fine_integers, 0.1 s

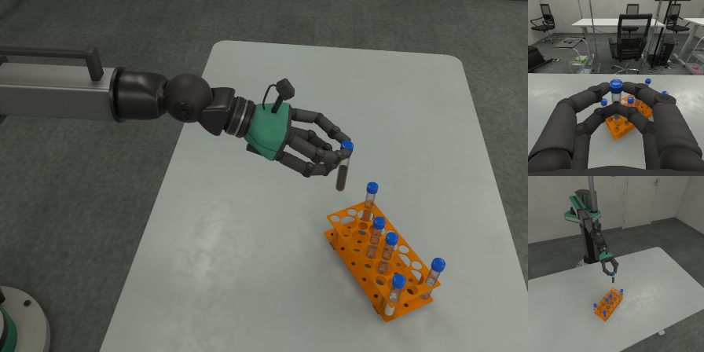R 758 762 217, 64 67 -37, 73 -69 2, 14, tips 18 -14 146, 18 16 146, -18 6 144, -18 -5 144. Camera 1133 323 745, -55 43 -72, 61 79 0
75849,76174,21685,-20967,-9243,-14433,1371,1847,-1406,14622,1842,1564,14616,-1842,554,14410,-1842,-543,14398

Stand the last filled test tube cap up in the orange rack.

75850,76175,18991,-20926,-9218,-14488,0,1847,-38,14041,1842,-409,13741,-1842,-802,13737,-1842,726,13733
